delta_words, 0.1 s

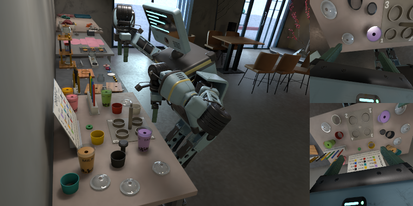R -133 324 1125, 0 100 0, 37 0 -93, 110. L 49 520 910, 0 100 1, -3 -1 100, 110. Base. Camera 784, 5 46 89, 99 -10 0

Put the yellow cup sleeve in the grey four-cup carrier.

R away 2 tipaway 0 L up 1 away 1 tipaway 0 B506509501
